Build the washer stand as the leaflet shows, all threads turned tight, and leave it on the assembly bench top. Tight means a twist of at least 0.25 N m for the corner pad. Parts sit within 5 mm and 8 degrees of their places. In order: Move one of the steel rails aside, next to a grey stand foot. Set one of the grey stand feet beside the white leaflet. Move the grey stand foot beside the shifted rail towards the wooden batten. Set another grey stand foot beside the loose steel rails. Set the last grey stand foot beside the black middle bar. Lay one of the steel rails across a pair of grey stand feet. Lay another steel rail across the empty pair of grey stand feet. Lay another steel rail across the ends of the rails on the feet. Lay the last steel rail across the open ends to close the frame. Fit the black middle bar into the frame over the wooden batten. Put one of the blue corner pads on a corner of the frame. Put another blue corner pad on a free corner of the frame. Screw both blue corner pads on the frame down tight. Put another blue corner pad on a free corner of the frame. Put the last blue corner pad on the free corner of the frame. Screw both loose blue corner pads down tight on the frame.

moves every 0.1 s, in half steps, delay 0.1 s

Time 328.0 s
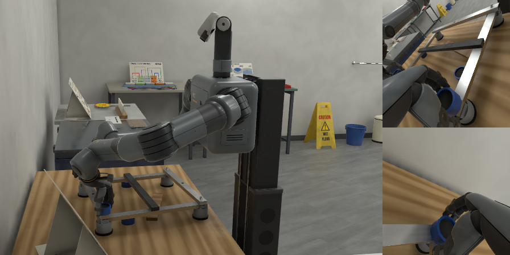C513 R390653694501600502400500508058t517509623i527584625m506584625r484584621e494611731 L427654604499600498487498401058t517491624i527416625m506416625r484416621e481572528

R498498501498410501500 L501498502504424501500e533486465
R498498501498418500500 L501498502502428500500e543520469
R498498501500420500500 L503498503502428500500
R498496501500420500500 L504498501501426502500
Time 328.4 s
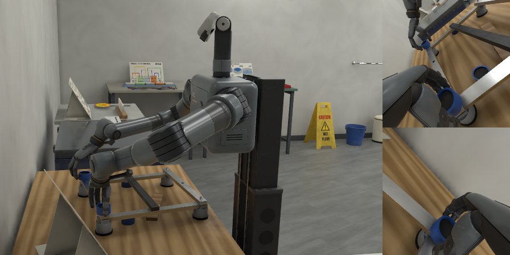C513 R390653695500600503416501446058t517509623i527584625m506584625r484584621e491594743 L427653604500600498543499410058t517491624i527416625m506416625r484416621e489571520

R498496501498418500500 L503500503501420502500
R498496500498412500500 L500498502500412502500
R498496500498406500500 L498498501500402502500
R498496500499402498500 L498498500500394502500
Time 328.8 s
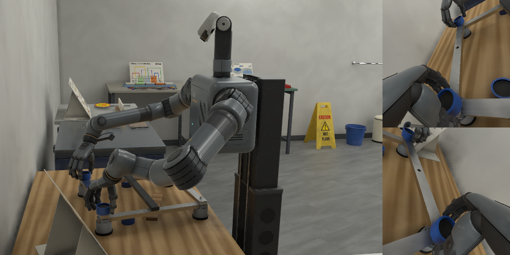C513 R390653695499600502464502407058t517509623i527584625m506584625r484584621e481587743 L427653604500600499587499451058t517491624i527416625m506416625r484416621e500587519

R499496498499398498500 L500498502500390502500
R499496496500402498500t500506500i500496500m500496500r500496500 L500496502500396502500t500496500i500504500m500504500r500504500e489572578
R499496498500418500500t500511500i499490500m500490500r501491500 L500498502500418502500t500490500i499509500m500510500r501509500
R499496498500442498500t500513500i499488500m500488500r501488500 L500498500498444501500t500488500i499512500m500512500r501512500
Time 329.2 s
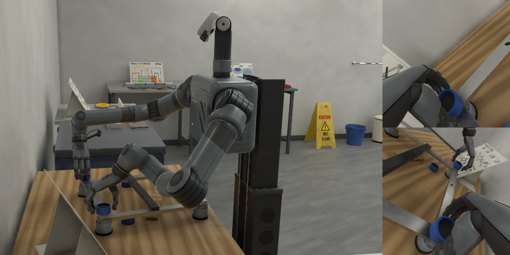C513 R389652694499600501533502406054t517512623i527582625m506582625r484583621e465589732 L427653604500600500597500525055t517489624i527418625m506417625r484418621e502606532

R500498498500470498500t500511500i500495500m500489500r501488500 L502498500498472500500t500489500i499512500m500512500r501512500
R500498500t501508499m500500499r500497500 Lt501493499i500503499m500500499r500502500
Rt502521496i499490498m500497498 Lt502480496i499509498m500502498
Rt503532491i499483496m500493496 Lt503468492i499515496m500506497
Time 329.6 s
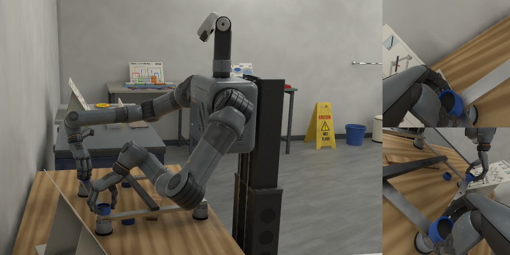C513 R389652694499600501551501414045t517517624i526579625m506578625r485573621e459588727 L428653604500600499591500542045t517485624i526423625m506423625r485427621e501610539

Ri499482496 Lt503469492i499517497m500508498
Rt503532491i498479496m500488497r500498499 Lt504468491i498521495m500512497r500502500
L500496498r500504500
L500492498
Rr500499500 L500490500
